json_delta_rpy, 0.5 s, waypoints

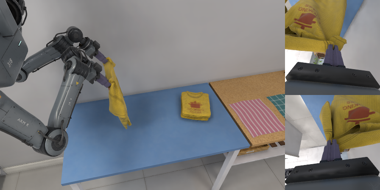R 382 56 1277, 58 0 -82, 0 100 0, 3. L 381 265 1276, 57 0 -82, 0 100 0, 4. Base. Camera 427 -716 1895, 12 72 -68, 98 -19 -4

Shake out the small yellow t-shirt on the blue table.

{"right": {"position": {"x": 0.4, "y": -2.0, "z": -26.7}, "rotation": {"roll": -0.2, "pitch": 0.0, "yaw": -0.4}, "grip": 0.00}, "left": {"position": {"x": 1.3, "y": 2.1, "z": -27.3}, "rotation": {"roll": 0.3, "pitch": 0.0, "yaw": 0.2}, "grip": 0.01}, "base": {"forward": 0.0, "left": -0.1, "turn_left": 0.0}}
